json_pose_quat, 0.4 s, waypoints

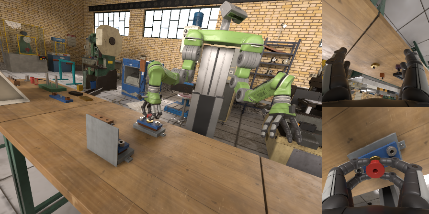R 570 -307 70, 0 0 -100, -62 -79 0, 17, tips 19 -17 129, 18 16 130, -18 16 129, -18 -16 129. L 589 290 130, 46 9 -88, -41 90 -13, 126, tips 18 75 147, 18 -75 147, -18 -74 147, -18 74 146. Base. Camera 1269 -90 375, -93 -22 -30, -27 95 13
{"right": {"position": [0.570, -0.307, 0.070], "rotation": [0.002, 0.945, -0.326, 0.001], "gripper": 0.017, "thumb": [0.019, -0.017, 0.129], "index": [0.018, 0.016, 0.130], "middle": [-0.018, 0.016, 0.129], "ring": [-0.018, -0.016, 0.129]}, "left": {"position": [0.589, 0.290, 0.130], "rotation": [0.242, -0.221, 0.945, -0.011], "gripper": 0.126, "thumb": [0.018, 0.075, 0.147], "index": [0.018, -0.075, 0.147], "middle": [-0.018, -0.074, 0.147], "ring": [-0.018, 0.074, 0.146]}, "base": [0.000, 0.000, 0.000]}

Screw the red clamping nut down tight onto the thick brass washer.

{"right": {"rotation": [0.001, 0.712, -0.702, -0.001], "gripper": 0.002, "thumb": [0.018, -0.010, 0.126], "index": [0.018, 0.003, 0.123], "middle": [-0.018, 0.003, 0.123], "ring": [-0.018, -0.003, 0.122]}, "left": {"position": [0.589, 0.291, 0.130], "index": [0.018, -0.074, 0.147], "middle": [-0.018, -0.073, 0.147], "ring": [-0.018, 0.074, 0.147]}}
